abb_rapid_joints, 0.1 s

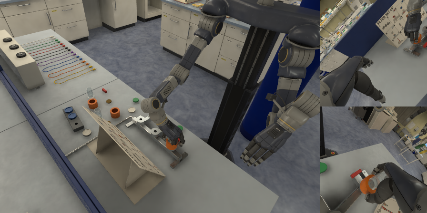R joints -1 47 -21 44 52 -92 -96, 520 -29 109, 0 0 -100, -37 93 0, 62, tips 15 8 124, 24 85 125, 7 85 126, -10 40 66, -22 39 59. L joints 42 29 -17 115 33 -108 -21, 443 299 292, 0 0 -100, -96 27 0, 96, tips 15 12 123, 21 -106 124, 4 -106 125, -13 -107 122, -28 -104 102. Torso joints 765. Base. Camera 1007 328 895, -54 -50 -68, -71 70 4
T_ROB_R: MoveAbsJ [-0.8,46.6,-21.2,43.8,52.3,-92.5,-96.1], vmax, fine, tool0;
T_ROB_R: g_MoveTo 61.9;
T_ROB_R: Set_thumb [15.1,8.1,124.4];
T_ROB_R: Set_index [23.8,84.9,125.1];
T_ROB_R: Set_middle [6.5,85.2,125.6];
T_ROB_R: Set_ring [-10.1,40.5,66.0];
T_ROB_R: Set_little [-21.6,38.9,59.3];
T_ROB_L: MoveAbsJ [42.4,28.6,-17.2,114.9,33.3,-108.2,-20.5], vmax, fine, tool0;
T_ROB_L: g_MoveTo 96.0;
T_ROB_L: Set_thumb [15.0,12.0,123.1];
T_ROB_L: Set_index [21.1,-105.7,124.2];
T_ROB_L: Set_middle [4.0,-106.2,125.3];
T_ROB_L: Set_ring [-12.5,-106.9,121.6];
T_ROB_L: Set_little [-28.1,-104.4,102.2];
Set_torso [765.3];
Set_base [0.0,0.0,0.0];

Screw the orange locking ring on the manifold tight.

T_ROB_R: MoveAbsJ [-0.7,46.6,-21.2,43.9,52.3,-92.6,-96.0], vmax, fine, tool0;
T_ROB_R: g_MoveTo 45.1;
T_ROB_R: Set_thumb [15.1,18.1,124.4];
T_ROB_R: Set_index [23.8,74.9,125.1];
T_ROB_R: Set_middle [6.6,75.2,125.6];
T_ROB_R: Set_ring [-10.1,40.5,65.6];
T_ROB_R: Set_little [-21.2,38.9,59.6];
